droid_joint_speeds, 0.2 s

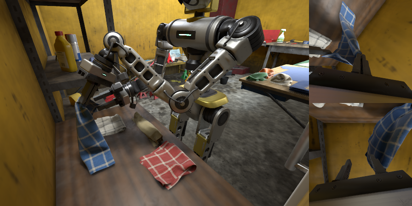R joints 8 8 -43 112 -48 -61 41, 501 -69 992, 97 -8 -21, 2 97 -25, 56. L joints 41 -12 -27 94 -9 -103 -38, 555 24 1059, 61 1 -79, 71 43 55, 3. Torso joints 483. Base. Camera 579 518 1269, -45 -76 -46, -85 52 -2

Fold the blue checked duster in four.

[0.15, 0.03, -0.10, -0.03, 0.08, -0.12, -0.45, 0.54, 0.00, 0.00, 0.00, 0.00, 0.00, 0.00, 0.00, 0.99, 0.000, 0.000, 0.000, 0.00]
